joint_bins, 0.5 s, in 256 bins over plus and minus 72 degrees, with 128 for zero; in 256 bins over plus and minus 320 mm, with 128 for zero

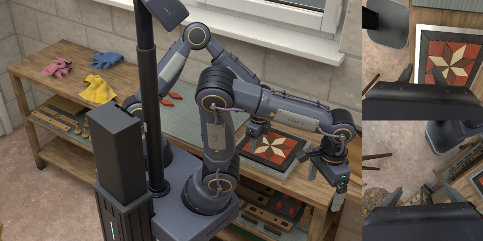R joints 47 -18 -5 108 -14 74 -24, 180 -473 301, -1 0 -100, 44 90 0, 110. L joints -29 54 13 94 -35 51 -14, 405 -75 96, 0 0 -100, 98 20 0, 51. Torso joints 491. Base. Camera -657 -836 1174, 53 60 -60, 73 -68 -3

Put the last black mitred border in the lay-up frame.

128 128 128 128 128 128 128 255 124 110 135 122 138 152 124 255 128 128 128 128
